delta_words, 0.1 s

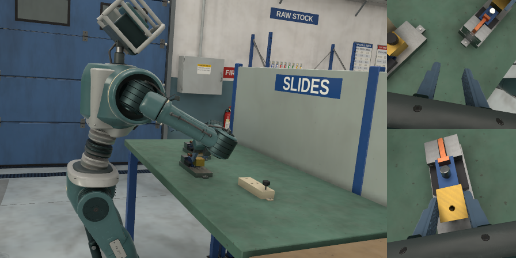R 52 385 1628, -24 77 59, 93 0 37, 40. L -75 298 1872, 46 82 -35, -61 0 -79, 36. Base. Camera 451, 1 15 99, 100 -7 0

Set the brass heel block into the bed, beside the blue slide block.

R down 7 tipaway 0 close 40 L right 0 B500500500
